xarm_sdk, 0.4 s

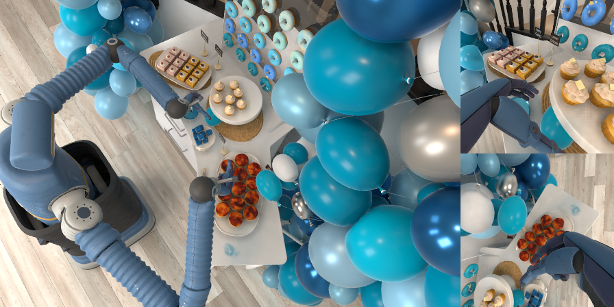R 591 -414 357, 74 52 -42, -7 -57 -82, 18, tips 16 17 145, 15 64 142, 6 36 80, -9 31 70. L 736 -39 122, 57 -36 -74, -25 -93 26, 116, tips 15 27 139, 23 -111 142, 6 -111 142, -11 -112 137. Camera 249 -697 1597, 28 25 -93, 81 -59 9
right.set_servo_cartesian([591.2, -413.9, 357.3, -117.3, -22.8, -43.4])
right.set_gripper_position(130)
right.move_thumb(16.2, 17.1, 144.5)
right.move_index(15.3, 64.0, 142.3)
right.move_middle(6.1, 35.8, 80.1)
right.move_ring(-8.6, 31.4, 70.4)
left.set_servo_cartesian([735.6, -39.1, 122.3, 160.9, -38.5, -3.1])
left.set_gripper_position(850)
left.move_thumb(15.1, 26.8, 138.8)
left.move_index(23.0, -110.9, 142.2)
left.move_middle(6.0, -110.8, 142.1)
left.move_ring(-10.5, -111.5, 137.5)

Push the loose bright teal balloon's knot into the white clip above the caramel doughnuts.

right.set_servo_cartesian([591.7, -414.0, 357.2, -117.3, -22.8, -43.4])
right.set_gripper_position(110)
right.move_thumb(15.1, 18.1, 144.5)
right.move_index(15.2, 64.2, 142.4)
right.move_middle(6.2, 33.8, 79.7)
right.move_ring(-8.6, 31.4, 70.5)
left.set_servo_cartesian([763.9, -60.6, 79.2, 160.9, -38.6, -3.1])
